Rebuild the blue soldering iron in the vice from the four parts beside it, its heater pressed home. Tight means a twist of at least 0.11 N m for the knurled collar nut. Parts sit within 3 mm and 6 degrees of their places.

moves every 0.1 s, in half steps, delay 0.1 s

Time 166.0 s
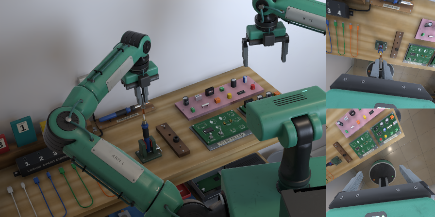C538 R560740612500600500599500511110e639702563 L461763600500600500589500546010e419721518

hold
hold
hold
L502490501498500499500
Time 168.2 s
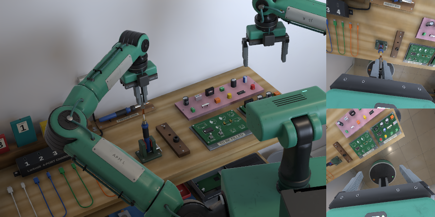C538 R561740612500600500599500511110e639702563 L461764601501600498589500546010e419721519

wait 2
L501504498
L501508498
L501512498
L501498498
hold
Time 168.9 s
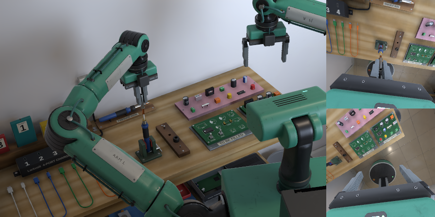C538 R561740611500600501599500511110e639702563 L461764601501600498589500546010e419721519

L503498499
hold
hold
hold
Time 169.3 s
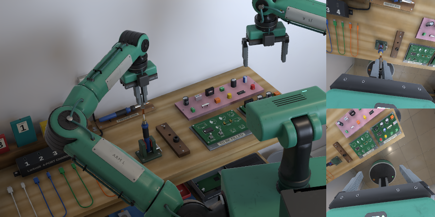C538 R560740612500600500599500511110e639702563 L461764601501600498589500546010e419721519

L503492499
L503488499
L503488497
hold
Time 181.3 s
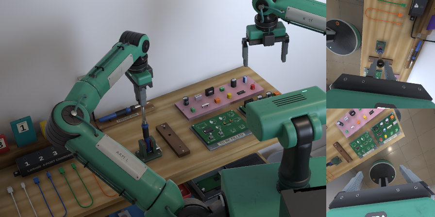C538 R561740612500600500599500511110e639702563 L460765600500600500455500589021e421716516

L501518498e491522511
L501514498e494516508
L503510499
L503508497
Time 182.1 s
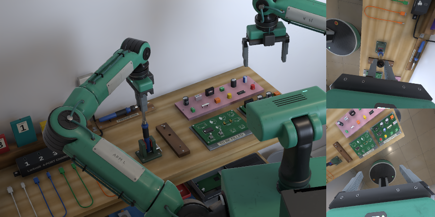C538 R561740611500600501599500511110e639702563 L461770600500600500455500589021e419720517

L500498500
L501492498
L501490498
hold
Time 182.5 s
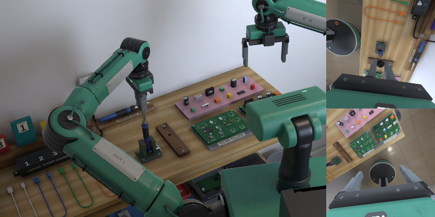C538 R560740612500600500599500511110e639702563 L460769601500600500455500589021e419720517

hold
hold
L503502497
L503504497
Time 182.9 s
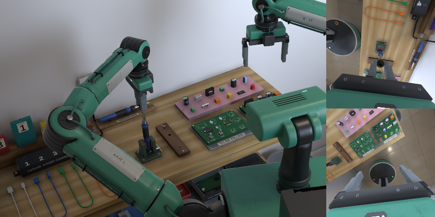C538 R560740612500600500599500511110e639702563 L460769600500600500455500589021e419720517

L503506497
L503506499
hold
L501504498
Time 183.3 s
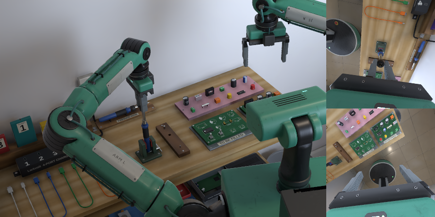C538 R561740611500600501599500511110e639702563 L461770600500600500455500589021e419720517

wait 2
L501502498
L501498498
L501494498
L501490498
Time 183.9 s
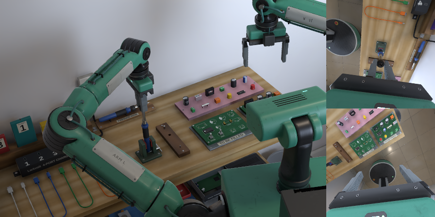C538 R561740612500600500599500511110e639702563 L460770600500600500455500589021e419720517

hold
hold
hold
L503498499
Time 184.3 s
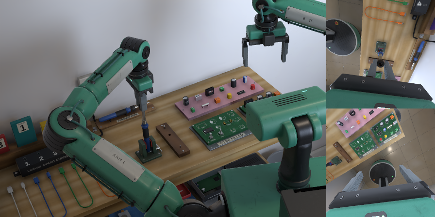C538 R560740612500600500599500511110e639702563 L460769600500600500455500589021e419720517

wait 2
L503502497
L503504497
L502506496
L502506496
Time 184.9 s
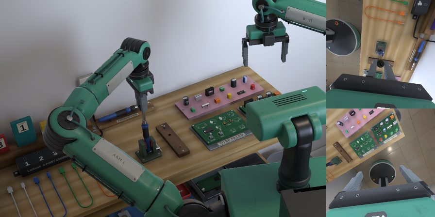C538 R561740612500600500599500511110e639702563 L461770600500600500455500589021e419720517

hold
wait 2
L501502498
L501498498
L501494498
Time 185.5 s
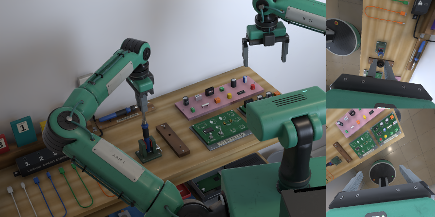C538 R561740612500600500599500511110e639702563 L461770600500600500455500589021e419720517

L501490498
hold
hold
hold
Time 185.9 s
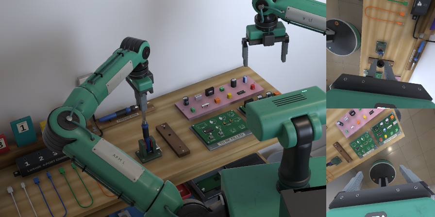C538 R560740612500600500599500511110e639702563 L460769600500600500455500589021e419720517

hold
L503502499
L503504497
L503506497
L503506499
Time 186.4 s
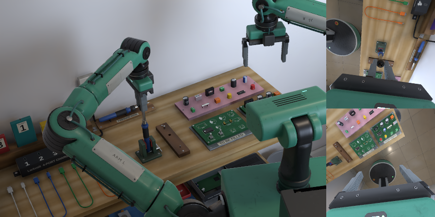C538 R561740612500600500599500511110e639702563 L461770600500600500455500589021e418721517

L503504499
hold
hold
L501496498
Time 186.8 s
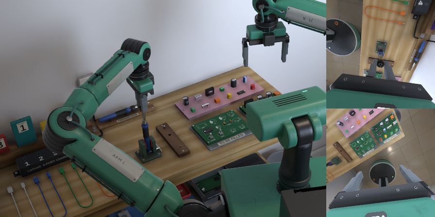C538 R561740611500600501599500511110e639702563 L461770600500600500455500589021e418721517

L501492498
L503490499
hold
hold
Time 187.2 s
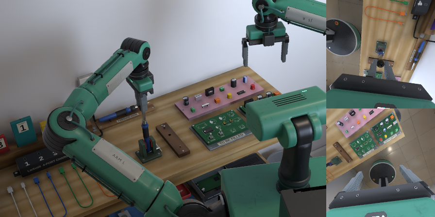C538 R560740612500600500599500511110e639702563 L461769600500600500455500589021e419720518

hold
L502500496e506494502
L502502496
hold
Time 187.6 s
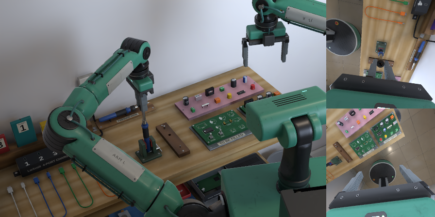C538 R561740612500600500599500511110e639702563 L461770600500600500455500589021e419720517

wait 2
L503498499
L503500499
L503502499
L503506499
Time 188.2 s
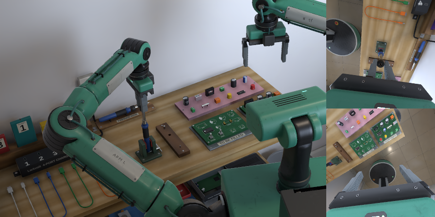C538 R561740612500600500599500511110e639702563 L461770600500600500455500589021e419720517

hold
hold
hold
L501508498
L501520498
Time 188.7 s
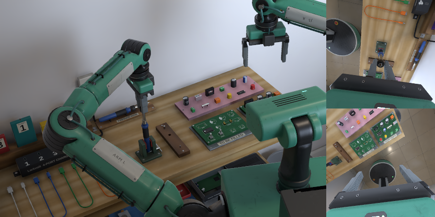C538 R560740612500600500599500511110e639702563 L461771600500600500455500589021e419720517

L501528498
L501528498
L501524498
L503520499
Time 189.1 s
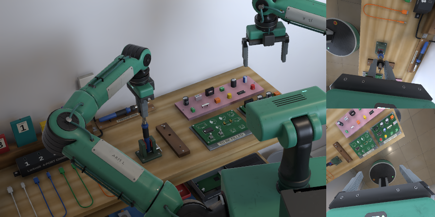C538 R560740612500600500599500511110e639702563 L460777600500600500455500589021e417723518

L503512499
hold
hold
hold
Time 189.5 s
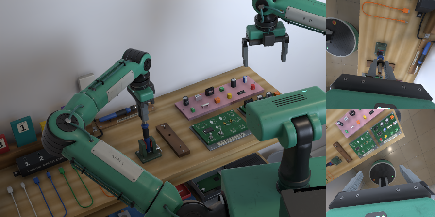C538 R560740612500600500599500511110e639702563 L460780601500600500455500589021e417724518

L503500497
L503504499
L501508498
L501508498
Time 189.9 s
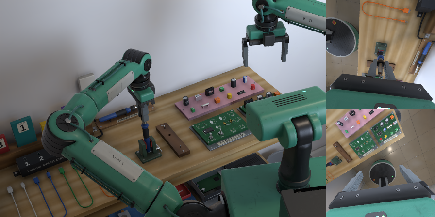C538 R561740612500600500599500511110e639702563 L461780601500600500455500589021e417724518

L503508497
L503506499
hold
hold
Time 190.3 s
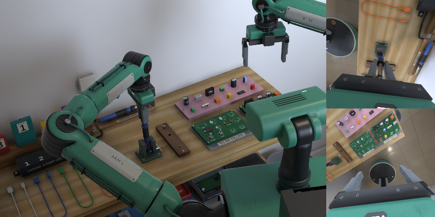C538 R561740612500600500599500511110e639702563 L461782600500600500455500589021e417725518

L501500498500544500500
L501500498500588500500
L503500499500608500500
L503500499500610500500e495518511
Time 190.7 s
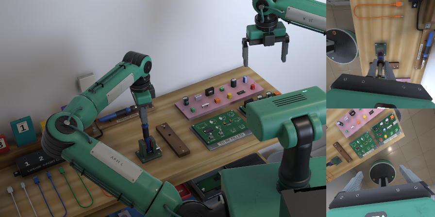C538 R561740612500600500599500511110e639702563 L460782601500600500482500598021e416727519

L503500499500612500500
L503500499500612500500
L503500499500610500500e498516510
L503500497500610500500
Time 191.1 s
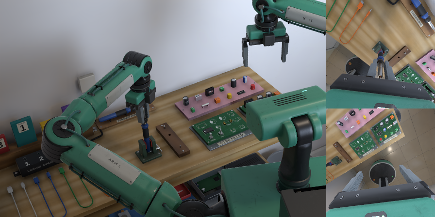C538 R561740612500600500599500511110e639702563 L461782601499600500565500576021e414732520

L503500497499610502500e499514508
L503500497497610501500
L503500497497610501500e499512508
L503500497498610499500
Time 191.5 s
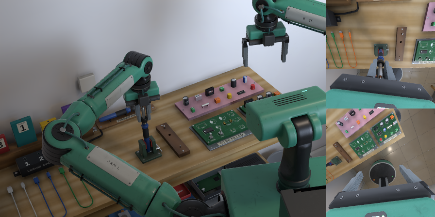C538 R561740612500600500599500511110e639702563 L461782601499600500599501517021e413734521

L502500496500610500500e499512506
L502500496499610502500
L502500496499610502500
L502500496498610499500e499512508
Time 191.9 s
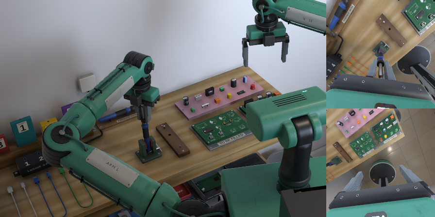C538 R561740612500600500599500511110e639703563 L461782601499600501581501442021e413736522

L502500496498610499500
L502500496499610502500
L502500496499610502500e499512506
L502500496500610500500
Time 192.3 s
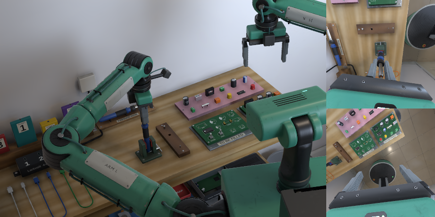C538 R561740612500600500599500511110e639702563 L461782601499600501507501400021e412740523

L502500496500612500500e500508504
L501500498498610499500
L501500498499610502500
L501500498499610502500e499510506
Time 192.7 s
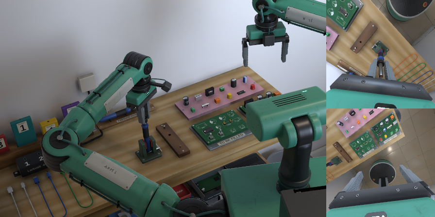C538 R561740611500600500599500511110e639703563 L461782600500600500434500425021e411742523

L501498498500610500500
L501498498498610499500
L501498498499610502500e501508507
L501498498500604500500
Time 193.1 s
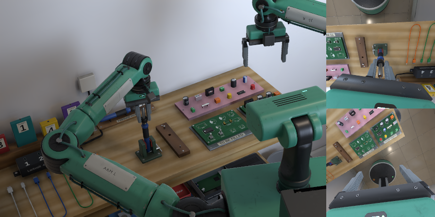C538 R560740612500600500599500511110e639702563 L461782600500600500400500494021e411744524

L501498498500566500500
L501498498500526500500
hold
hold
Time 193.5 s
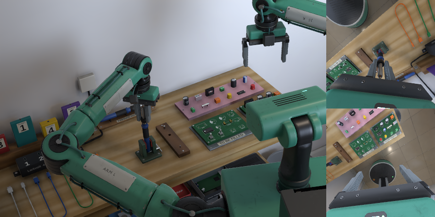C538 R561740612500600500599500511110e639702563 L461782600500600500406500533021e411745524

L503498499500500500510
L503498499500500500506
hold
hold
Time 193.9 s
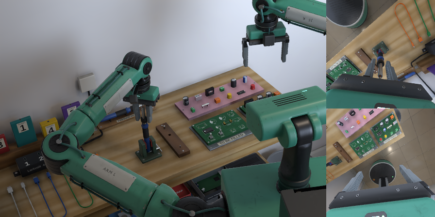C538 R560740612500600500599500511110e639702563 L461782600500600500406500533027e411745524

L503498497500492500500
L503498499500454500500e504492502
L501498498500412500500
L501496498502390501500
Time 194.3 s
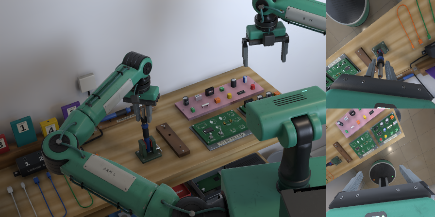C538 R560740612500600500599500511110e639702563 L461783600500600500401500513027e411744524

L502498496502386501500e503488499
L503498497500386500500
L503496499500384500500
L503498499500384500500e504488500
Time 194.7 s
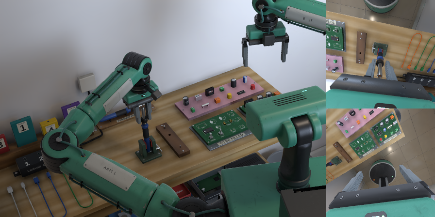C538 R560740611500600501599500511110e639702563 L461782600500600500423500436027e411742523

L503498499502384501500
L502496496502386501500
L501498498500386500500e504488500
L501498498500384500500
